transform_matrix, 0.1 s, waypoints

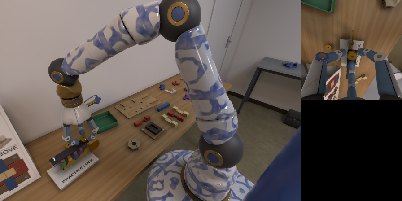R 423 260 110, -1 -1 -100, -98 21 1, 34, tips 0 -24 146, 22 13 147, -22 12 146. Base. Camera -22 335 529, 63 -56 -54, -64 -77 5
matrix: -0.215 -0.977 -0.010 0.423 -0.977 0.215 -0.008 0.260 0.010 0.009 -1.000 0.110; gripper: 0.034; thumb: 0.000 -0.024 0.146; index: 0.022 0.013 0.147; middle: -0.022 0.012 0.146
base: 0.000 0.000 0.000

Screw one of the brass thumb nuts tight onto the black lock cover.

matrix: 0.286 -0.958 -0.007 0.423 -0.958 -0.286 -0.007 0.260 0.005 0.009 -1.000 0.110; thumb: 0.000 -0.025 0.146; middle: -0.023 0.013 0.147
